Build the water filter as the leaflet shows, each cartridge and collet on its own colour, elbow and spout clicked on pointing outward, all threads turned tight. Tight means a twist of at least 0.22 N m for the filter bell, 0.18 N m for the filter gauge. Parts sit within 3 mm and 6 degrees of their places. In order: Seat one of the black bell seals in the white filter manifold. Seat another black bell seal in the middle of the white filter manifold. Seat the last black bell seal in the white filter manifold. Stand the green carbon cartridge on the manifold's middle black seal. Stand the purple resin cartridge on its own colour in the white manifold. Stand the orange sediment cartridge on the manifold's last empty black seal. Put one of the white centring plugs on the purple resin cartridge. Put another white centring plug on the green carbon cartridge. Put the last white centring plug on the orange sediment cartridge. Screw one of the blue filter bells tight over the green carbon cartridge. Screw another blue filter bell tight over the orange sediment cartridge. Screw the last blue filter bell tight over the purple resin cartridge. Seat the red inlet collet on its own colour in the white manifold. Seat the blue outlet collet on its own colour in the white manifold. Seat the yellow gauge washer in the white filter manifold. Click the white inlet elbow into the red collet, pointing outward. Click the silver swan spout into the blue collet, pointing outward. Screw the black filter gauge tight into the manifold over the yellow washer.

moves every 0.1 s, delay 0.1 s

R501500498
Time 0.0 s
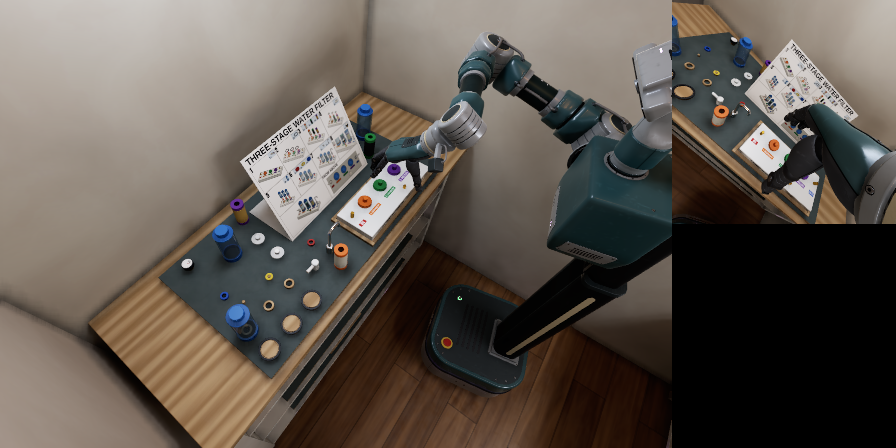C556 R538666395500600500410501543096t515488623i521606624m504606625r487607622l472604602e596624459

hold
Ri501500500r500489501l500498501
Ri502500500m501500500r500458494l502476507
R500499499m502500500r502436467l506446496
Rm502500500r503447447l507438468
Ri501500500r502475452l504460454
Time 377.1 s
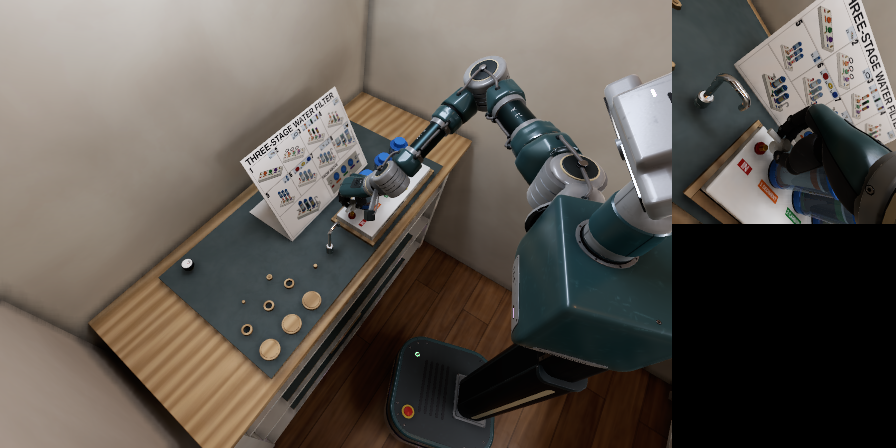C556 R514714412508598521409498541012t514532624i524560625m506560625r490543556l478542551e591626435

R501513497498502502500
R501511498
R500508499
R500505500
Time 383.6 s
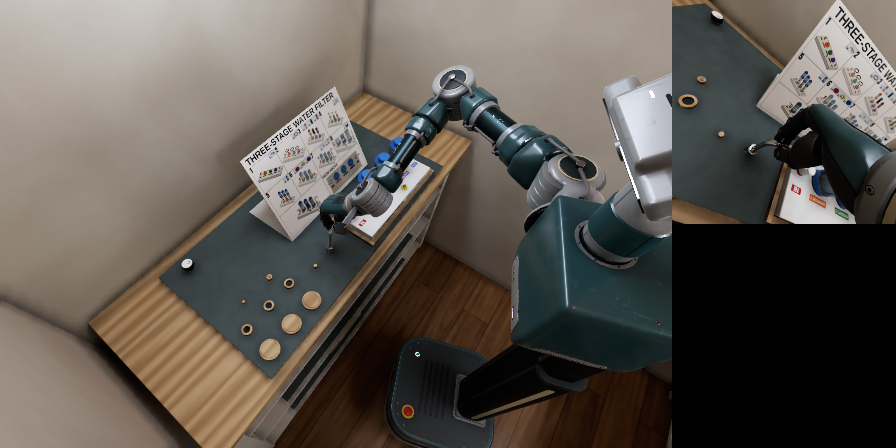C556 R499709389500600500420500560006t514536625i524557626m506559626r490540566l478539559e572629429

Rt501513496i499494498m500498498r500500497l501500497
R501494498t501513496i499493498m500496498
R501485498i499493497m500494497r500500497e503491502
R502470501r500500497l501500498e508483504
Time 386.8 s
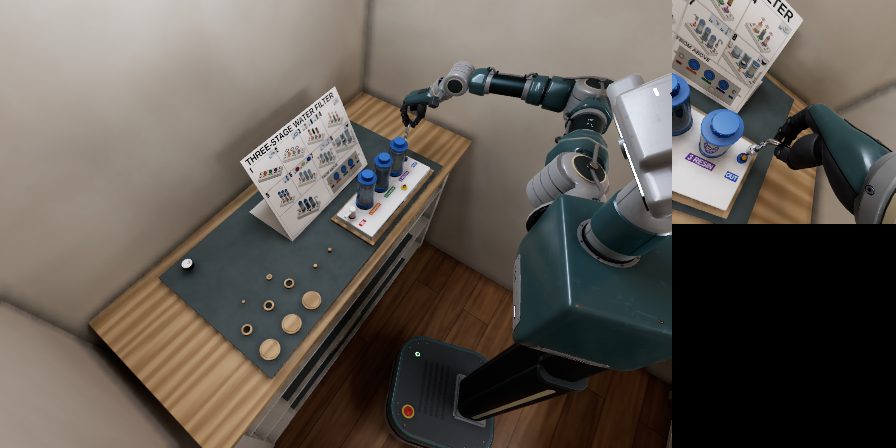C556 R563694481500600500420500560004t515538624i524557625m506558624r490543556l478542551e650630423

hold
hold
hold
hold
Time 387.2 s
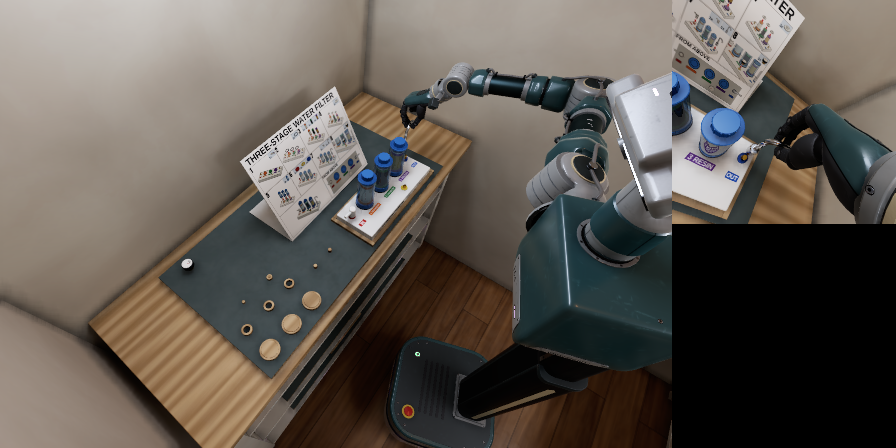C556 R563694481500600500420500560004t515538624i524557625m506558624r490543556l478542551e650629423

hold
hold
hold
R499499498
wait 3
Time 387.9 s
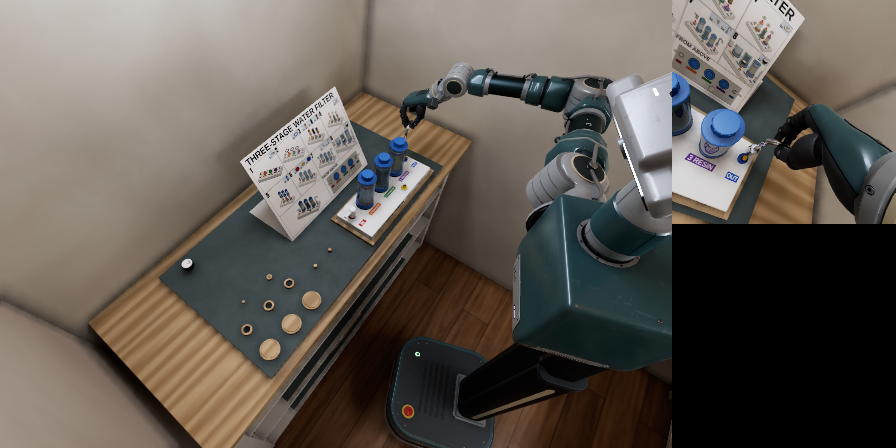C556 R562694481500600500420500560004t515538624i524557625m506558624r490543556l478542551e650629423

R504500494499499500500
R508500491
R509503491499499500500
R506507494499499500500
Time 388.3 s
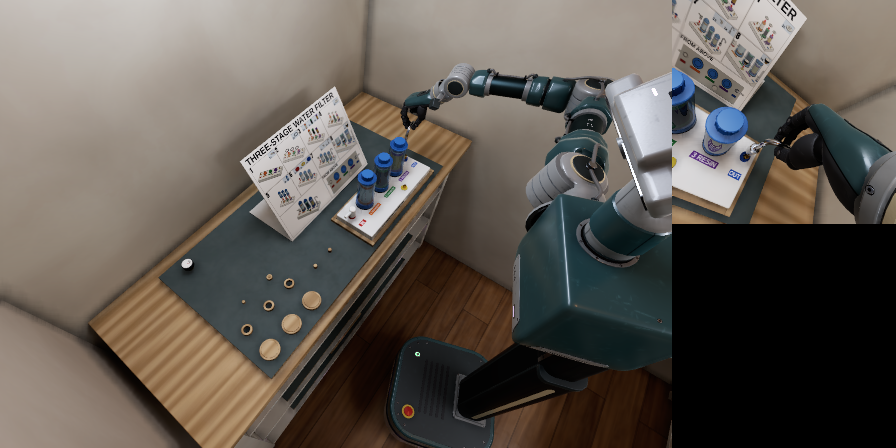C556 R564694480500600499419501559004t515538624i524557625m506558624r490543556l478542551e651630422

R502510497
R500509499
R500505499
hold
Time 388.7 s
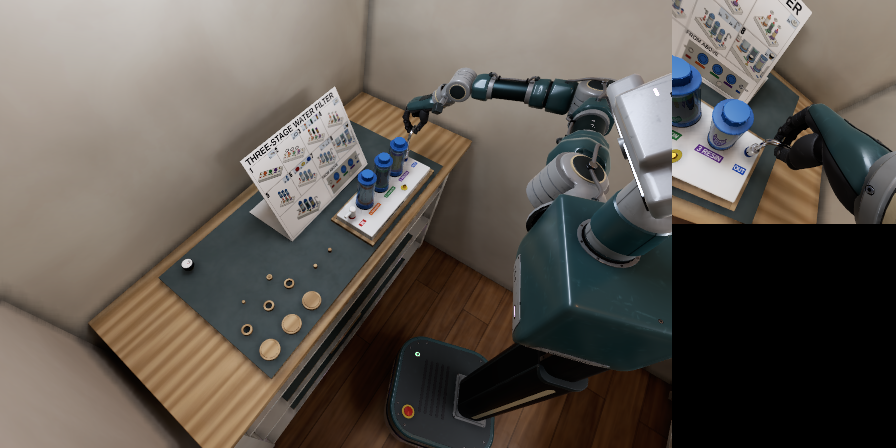C556 R565698479500600498419501559004t515538624i524557625m506558624r490543556l478542551e652630421

Rt501512496i498493498m500496499
hold
hold
hold
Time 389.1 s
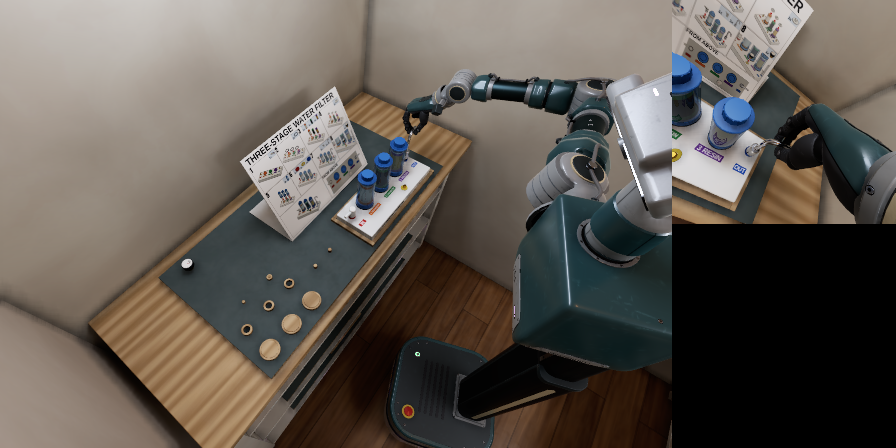C556 R565698479500600498419501559004t515538624i523557626m506558625r490543556l478542551e652630421

Rt501506498i500496499m500498499
Rt501500500i501500500m500500499
Rt500499500i500501500m500501500
Rt500499500i499502500m500502500
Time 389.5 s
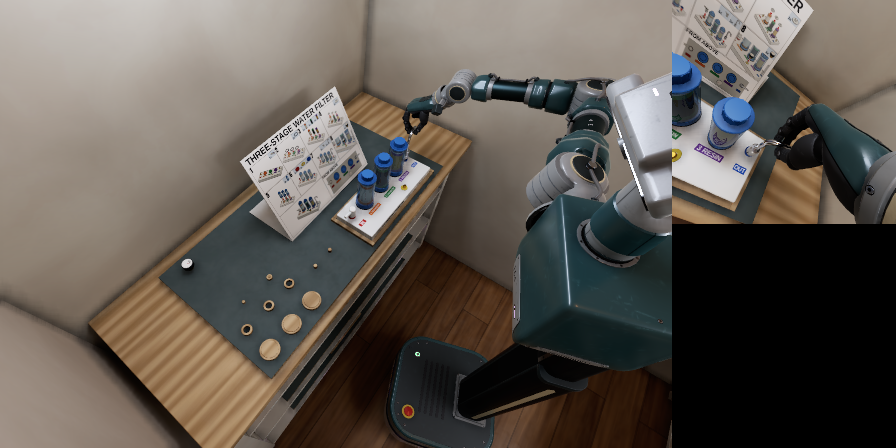C556 R565698479500600498419501559006t515537625i524558626m506559625r490543556l478542551e652630421

Rt500498500i499502500m500502500
Rt500497500i500503500m500503500
Rt500495500i500504500m500504500r500499504l500499503
Rm500504500
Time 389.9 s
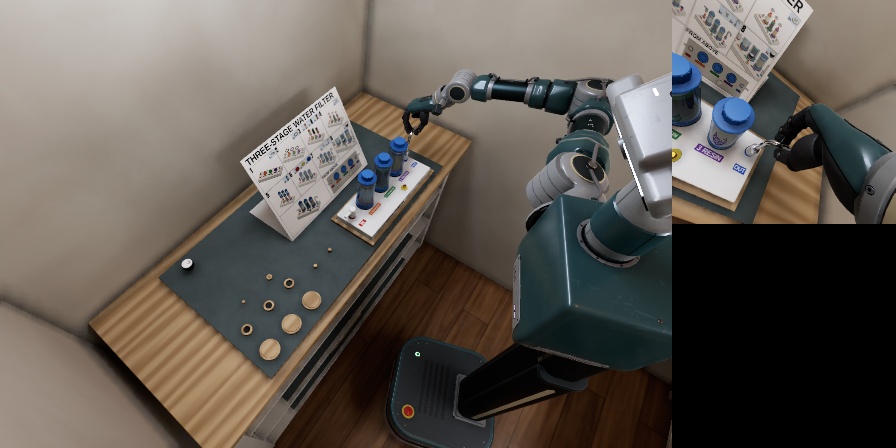C556 R565698479500600498419501559011t515535625i523560626m506562625r490543556l478542551e652630421

Rr500498507l501498506
Rm501500500l500499503
Rm500498500r500500503l500500503
Rr500500502l500500502
